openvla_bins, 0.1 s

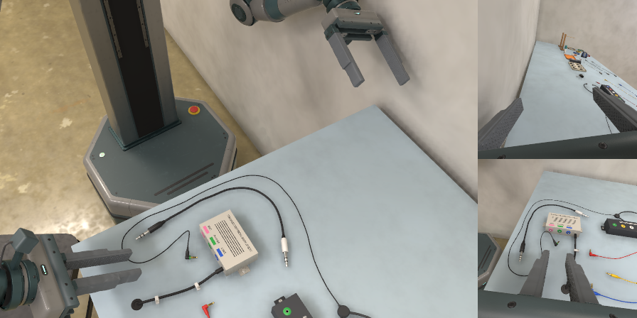R -190 182 777, 68 3 73, 51 70 -51, 30. L 292 -166 936, 33 88 -34, -84 11 -53, 128. Camera 832, 1 -59 -80

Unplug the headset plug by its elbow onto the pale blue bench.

done
